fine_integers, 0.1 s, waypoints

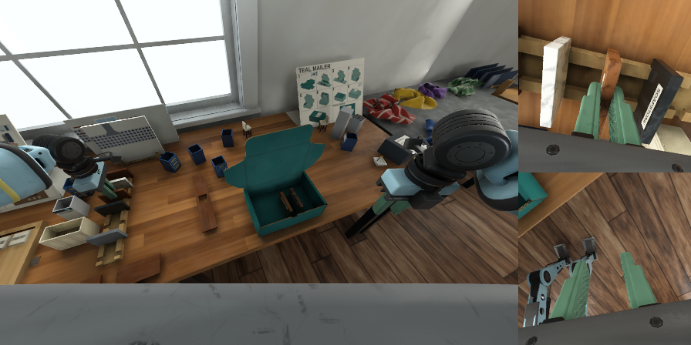R 365 -307 987, -1 -1 -100, 0 -100 1, 34. L 498 513 849, -1 0 -100, -93 -36 1, 10. Base. Head 0 50. Camera 165 0 1360, 64 0 -77, 0 -100 0
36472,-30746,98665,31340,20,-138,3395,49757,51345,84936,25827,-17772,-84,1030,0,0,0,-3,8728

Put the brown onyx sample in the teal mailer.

36409,-30758,98673,31340,22,-137,3395,49442,50320,92339,25910,-17778,-78,0,-24,-37,2,1,8620
